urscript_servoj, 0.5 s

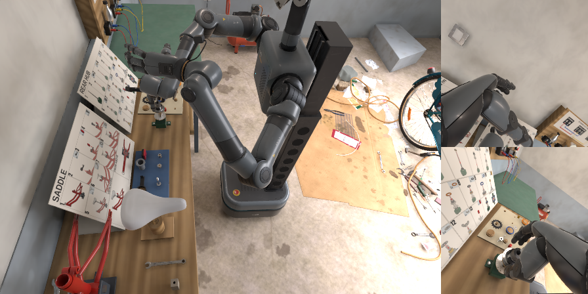R joints 105 15 -101 69 101 -102 167, 597 9 948, 9 1 -100, -11 -99 -2, 56, tips 15 16 123, 27 83 125, 6 93 125, -15 78 121. L joints 32 58 15 115 -105 57 -96, 548 169 1321, 39 -91 -16, -92 -38 -8, 96, tips 17 13 122, 29 -106 123, 6 -107 125, -18 -107 121. Torso joints 620. Base. Camera 404 876 1754, -9 -60 -79, -100 6 7
servoj([1.8330, 0.2601, -1.7691, 1.2111, 1.7639, -1.7837, 2.9117]) # right
rq_move(107) # right
set_thumb([0.015, 0.016, 0.123]) # right
set_index([0.027, 0.083, 0.125]) # right
set_middle([0.006, 0.093, 0.125]) # right
set_ring([-0.015, 0.078, 0.121]) # right
servoj([0.5511, 1.0181, 0.2578, 2.0028, -1.8301, 0.9901, -1.6743]) # left
rq_move(0) # left
set_thumb([0.017, 0.013, 0.122]) # left
set_index([0.029, -0.106, 0.123]) # left
set_middle([0.006, -0.107, 0.125]) # left
set_ring([-0.018, -0.107, 0.121]) # left
set_torso([0.620])
set_base([0.000, 0.000, 0.0000])

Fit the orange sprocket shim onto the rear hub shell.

servoj([1.8324, 0.2593, -1.7692, 1.2094, 1.7632, -1.7834, 2.9109]) # right
rq_move(112) # right
set_thumb([0.016, 0.013, 0.123]) # right
set_index([0.027, 0.080, 0.125]) # right
set_middle([0.006, 0.086, 0.125]) # right
set_ring([-0.016, 0.081, 0.121]) # right
set_base([0.000, 0.000, -0.0001])
